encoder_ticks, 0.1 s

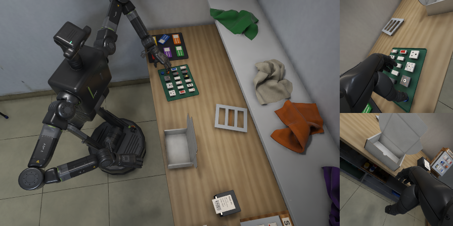R joints 35 82 -52 129 61 -44 22, 366 -279 972, 3 2 -100, 87 50 4, 79, tips 15 0 124, 21 94 126, 4 94 125, -13 94 122, -28 95 107. L joints 29 111 -69 130 38 -17 56, 285 419 957, 2 -1 -100, -99 14 -2, 78, tips 15 0 124, 21 -94 126, 4 -94 125, -13 -94 122, -27 -94 108. Torso joints 375. Base. Camera 649 -555 2234, -13 45 -88, 94 34 3
2449,2986,1456,3513,2740,1550,2300,79,15,0,124,21,94,126,4,94,125,-13,94,122,-28,95,107,2379,3315,1267,3528,2476,1858,2688,78,15,0,124,21,-94,126,4,-94,125,-13,-94,122,-27,-94,108,375,0,0,2048

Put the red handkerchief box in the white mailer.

2449,2986,1457,3513,2740,1549,2300,79,15,0,124,21,94,126,4,94,125,-13,95,122,-28,95,107,2468,3375,1120,3494,2412,1904,2768,78,15,-1,124,21,-94,126,4,-93,125,-13,-93,122,-28,-95,107,375,0,0,2048
